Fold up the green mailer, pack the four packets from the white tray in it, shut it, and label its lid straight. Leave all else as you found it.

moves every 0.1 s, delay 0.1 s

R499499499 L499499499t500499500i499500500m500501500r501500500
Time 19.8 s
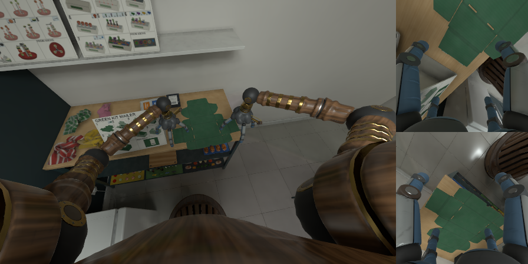C557 R568691382500600500400500491195t500390679i609500679m500609679r391500679e646591318 L453706381500600500600500509195t500610679i610500679m500390679r390500679e386642302 E495558

R495498499500505501500t500506500i494500500m500494500r506500500 L509494493500501500500t500494500i494500500m500506500r506500500
R489496500499512502500t500512500i489500500m500489500r511500500 L525486484501503499500t500488500i488500500m500512500r512500500
R486495501498517503500t500511500i489500500m500489500r511500500 L531482481502506499500t500489500i488500500m500512500r512500500e508500506
R486495501497518503500t500508500i489500500m500489500r511500500 L526483483501508499500t500492500i489500500m500511500r511500500e505497508
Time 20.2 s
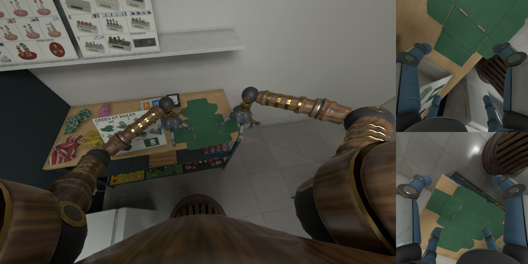C557 R565690382498600499400498503181t500400679i601500679m500601679r399500679e645593319 L461702377501600501600499506181t500600679i600500679m500400679r400500679e388643302 E495558

R485495501497518503500t500505500i489500500m500489500r511500500 L516486489501510498500t500495500i489500500m500511500r511500500e501496506
R484495502498518503500t500505500i489500500m500489500r511500500 L506489495502512498500t500495500i489500500m500511500r511500500e495494503
R484495501498517503500t500506500i489500500m500489500r511500500 L498491498503514497500t500494500i489500500m500511500r511500500e490493501
R485495501498517503500t500507500i489500500m500489500r511500500 L496492499503515497500t500492500i489500500m500511500r511500500e489493499
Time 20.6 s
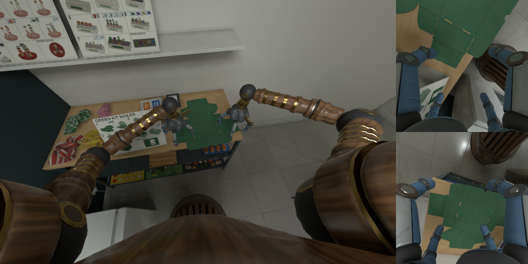C557 R558688383492600496405494531160t500408679i587500679m500587679r413500679e642597320 L467696374503600504599497489159t500592679i587500679m500414679r413500679e387642303 E495558

R485495501498518503500t500508500i489500500m500489500r511500500 L496492499503515497500t500492500i489500500m500511500r511500500e489493499
R485495501498518503500t500508500i489500500m500489500r511500500 L496491499503515497500t500491500i489500500m500511500r511500500
R486495501498517503500t500509500i489500500m500489500r511500500 L496492499503515497500t500491500i488500500m500512500r512500500
R486495501498517503500t500509500i489500500m500489500r511500500 L496492500503515498500t500491500i488500500m500512500r512500500
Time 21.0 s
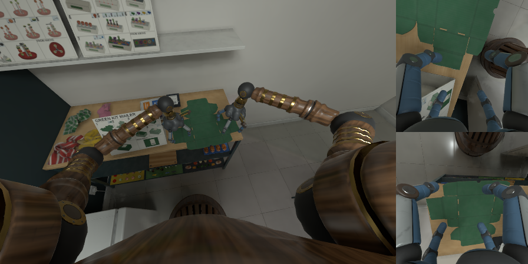C557 R553686384487599496416492553140t500416679i575500679m500575679r425500679e641601320 L466693374508599507595495468138t500583679i575500679m500425679r425500679e382639302 E495558

R485495501498518503500t500509500i488500500m500488500r512500500e493507504 L496492499502515498500t500491500i488500500m500512500r512500500
R485495501498518503500t500509500i488500500m500488500r512500500 L496492499502515497500t500491500i488500500m500512500r512500500
R485495500498518503500t500510500i488500500m500488500r512500500 L496492500503515497500t500489500i488500500m500512500r512500500
R485495500498517503500t500512500i487500500m500487500r513500500 L496492500503515497500t500488500i488500500m500512500r512500500e489490500
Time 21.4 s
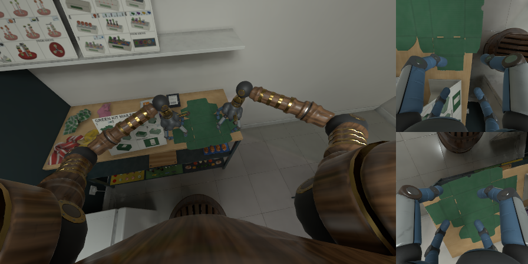C557 R546684385481598496437491577111t500430679i560500679m500560679r440500679e639605321 L465689374514599509583493444109t500570679i559500679m500441679r441500679e377636301 E495558

R485495501498517503500t500512500i487500500m500487500r513500500 L495492500503515497500t500488500i487500500m500513500r513500500e489489500
R485495501498518503500t500513500i487500500m500487500r513500500 L496492499503515497500t500487500i487500500m500513500r513500500e491491499
R485495501498518504500t500513499i494500499m500494499r506500499 L497492499503515497500t500487500i494500500m500506500r506500500
R486495500498518504500t500513499i494500499m500494499r506500499 L496492500503515498500t500487500i495500500m500505500r506500500
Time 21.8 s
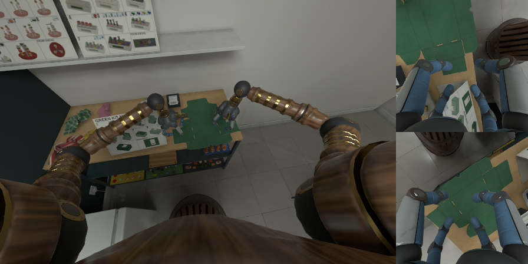C557 R539683386476597499461492592079t500445679i544500679m500544679r456500679e637609321 L463686375520598510567493426077t500553679i543500679m500457679r456500679e372632300 E495558

R486496500498518503500t500513500 L496492500503515497500t500498499i497500499m500503499r503500499
R485495501498517503500t500505498i488500497m500488497r512500497e493507503 L496492499503515497500t500493497i486500495m500514495r514500495
R485495501498517503500t500501500i498500500m500498500r502500500 L496492499503515497500t500496500i499500500m500501500r501500500
R486495500498518503500t500501500i499500500m500499500r501500500 L497492500503515498500t500497501i502500501m500498501
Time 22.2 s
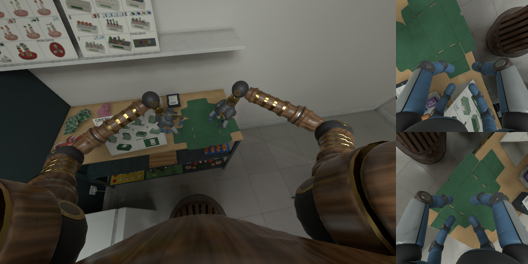C557 R533681387472596503488494599059t500458678i536500677m500536677r464500677e635613320 L462683375526596509548495412059t500543677i535500677m500465677r465500677e368629298 E495558

R485496500498518503500t500511497i490500496m500490496r510500496 L497492500503515498500t500498501e494490503
R486495501498517503500t500501501i503500501m500503501r497500501 L497492500503515497500t500495498i493500497m500507497r507500497e493490502
R485495500498517503500t500501500i498500500m500498500r502500500 L496492500503515497500t500498500i501500500m500499500r499500500
R485495500498518503500t500496502i507500503m500507503r493500503 L496492499503515497500i502500501
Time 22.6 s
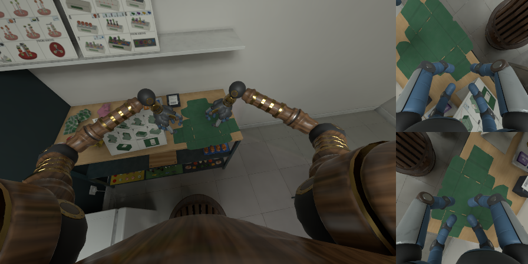C557 R526679388469595507515498599053t500462678i534500677m500534677r466500677e632618320 L461680376531595507526498403055t500539678i536500677m500465677r465500677e365625298 E495558

R489496500499513502500 L497494499502511498500
R496498499500506501500i504500501m500504501r496500501 Lm500498501
R500499499 L501499499500501500500
hold
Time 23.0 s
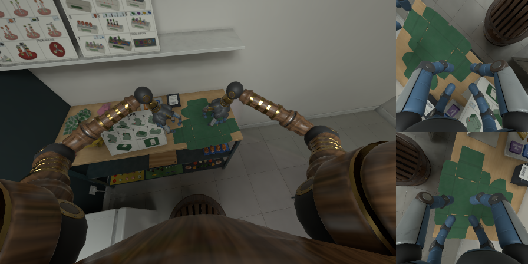C557 R523678389468594511531500595059t500460679i539500679m500539679r461500679e629622320 L460678376534594505513500401060t500540679i539500679m500460679r461500679e364623298 E495558

hold
hold
L499499499
R499499498 L499499498
hold
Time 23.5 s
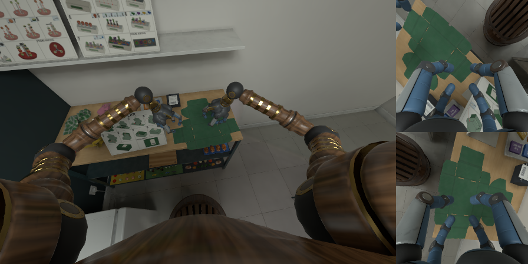C557 R523678389468594511531500595060t500460679i539500679m500539679r461500679e629622319 L460678376534594505513500401060t500540679i539500679m500460679r461500679e363623298 E495558

R500499498 L500499498
hold
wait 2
B500496502
B501491505
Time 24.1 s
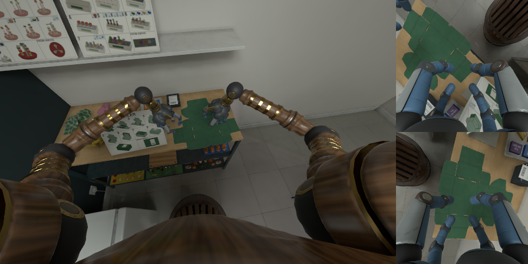C557 R523678388468594511531500595060t500460679i539500679m500539679r461500679e629622319 L460678375534594505513500401060t500540679i539500679m500460679r461500679e363623298 E495558

B501484508
B502478511
B502472514
B503467516
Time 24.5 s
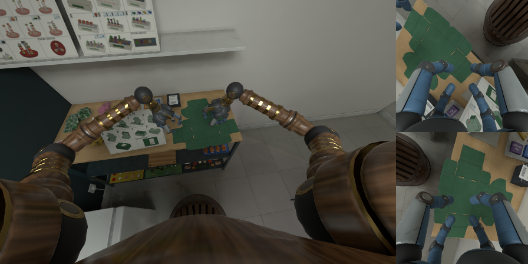C557 R523677389468594511531500595060t500460679i539500679m500539679r461500679e632622320 L461678376534594505513500401060t500540679i539500679m500460679r461500679e366623298 E495558

B503462519
B504457522
B505452524
B505448526
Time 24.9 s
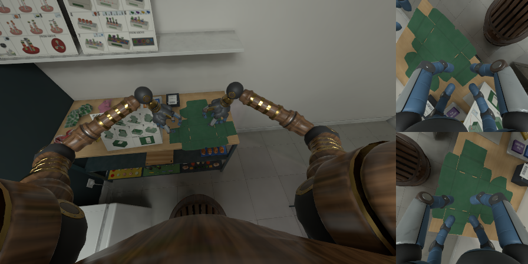C557 R523677389468594511531500595060t500460679i539500679m500539679r461500679e630622320 L460678376534594505513500401060t500540679i539500679m500460679r461500679e364623298 E495558

B505444528
B506441530
B507439531
B506437532
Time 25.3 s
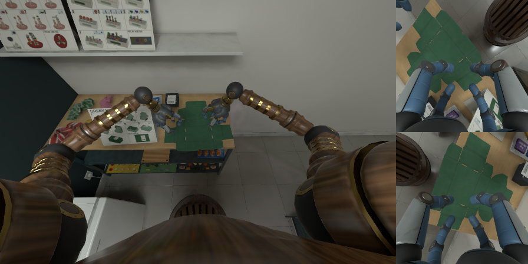C557 R523678389468594511531500595060t500460679i539500679m500539679r461500679e632622322 L460678376534594505513500401060t500540679i539500679m500460679r461500679e366623297 E495558

B506435533
B507434533
B507433533
B507434533
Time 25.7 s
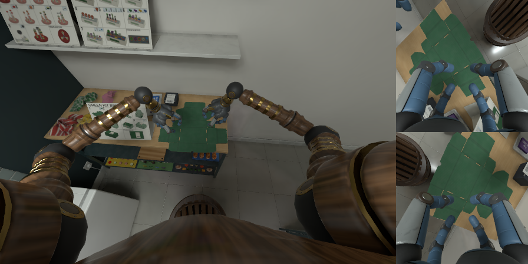C557 R523677389468594511531500595060t500460679i539500679m500539679r461500679e629622320 L460678376534594505513500401060t500540679i539500679m500460679r461500679e364623298 E495558

B507435533
B506436533
B506438532
B506441530
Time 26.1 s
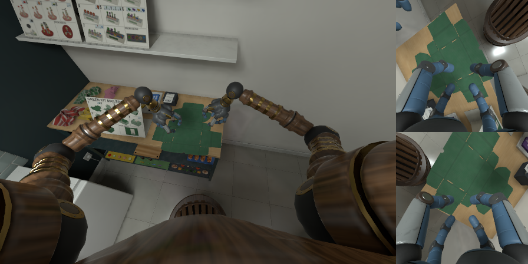C557 R523678389468594511531500595060t500460679i539500679m500539679r461500679e629622319 L460678376534594505513500401060t500540679i539500679m500460679r461500679e363623298 E495558

B506444528
B505447526
B504451525
B504456523
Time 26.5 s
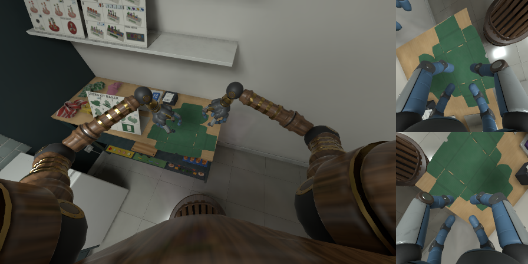C557 R523678389468594511531500595060t500460679i539500679m500539679r461500679e629622320 L460678376534594505513500401060t500540679i539500679m500460679r461500679e363623298 E495558

B504461520
B503466517
B502472514
B502478511
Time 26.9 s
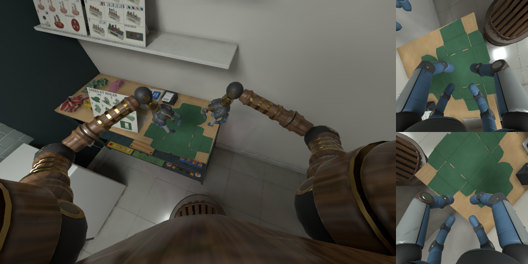C557 R522678389468594511531500595060t500460679i539500679m500539679r461500679e630622321 L460677375534594505513500401060t500540679i539500679m500460679r461500679e364623297 E495558

B501483508
B501489506
hold
hold
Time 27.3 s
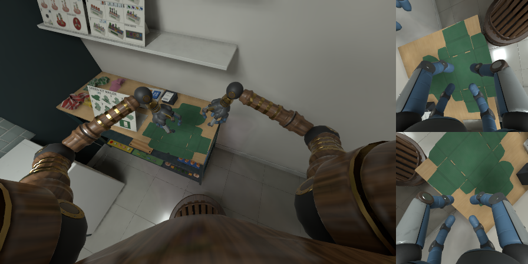C557 R522678388468594511531500595060t500460679i539500679m500539679r461500679e628622319 L460678375534594505513500401060t500540679i539500679m500460679r461500679e362623298 E495558

hold
hold
hold
hold
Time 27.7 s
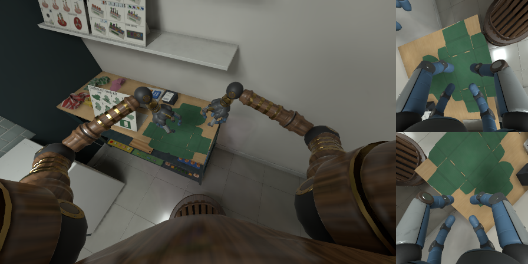C557 R523677388468594511531500595060t500460679i539500679m500539679r461500679e630622319 L460678375534594505513500401060t500540679i539500679m500460679r461500679e364623298 E495558

hold
R500503499e498504502 L500503499e502504502
R500510499e498511502 L500510499e501511502
R499518498e498518502 L500518499e501518502
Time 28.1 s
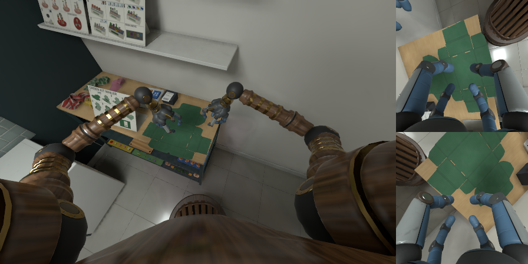C557 R523678389468594511531500595060t500460679i539500679m500539679r461500679e629622319 L460678376534594505513500401060t500540679i539500679m500460679r461500679e363623298 E495558

R499523499e498522501 L499524499e502522501
R500524499e497523500 L500525499e502523500
R500521499e498521501 L500521498e502520501
R500519498e498519502 L500518498e501519502
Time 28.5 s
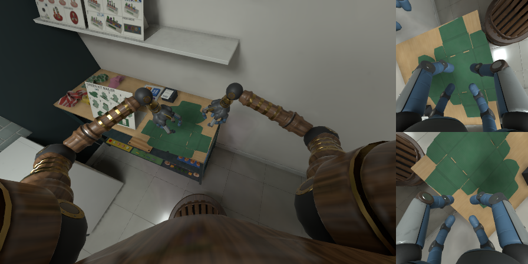C557 R523679389468594510531500595060t500460679i539500679m500539679r461500679e629623319 L460679376534594505513500401060t500540679i539500679m500460679r461500679e364624298 E495558

R500518498e499519502 L500518498e501519502
R500518499e498520502 L500518499e502520503
R500518499e498519502 L500518499e501519503
R500514499e499517503 L500514499e500517504
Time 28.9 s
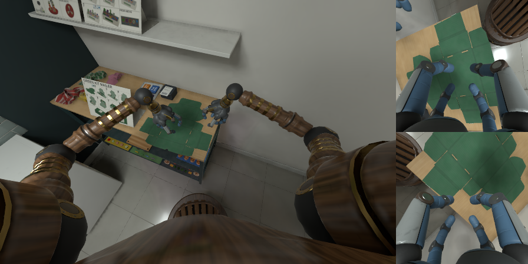C557 R523679388468594511531500595060t500460679i539500679m500539679r461500679e629624319 L460679375534594505513500401060t500540679i539500679m500460679r461500679e364625298 E495558

R500506499e499510504 L500507499e500511504
hold
hold
hold
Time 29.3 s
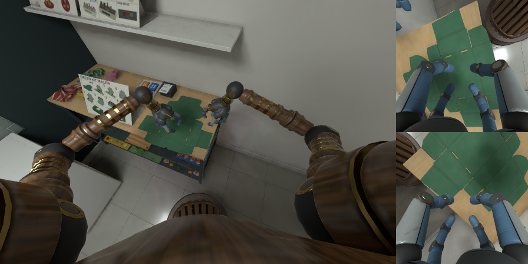C557 R523677388468594511531500595060t500460679i539500679m500539679r461500679e629622319 L460677375534594505513500401060t500540679i539500679m500460679r461500679e363623298 E495558

hold
hold
E511497
E529493
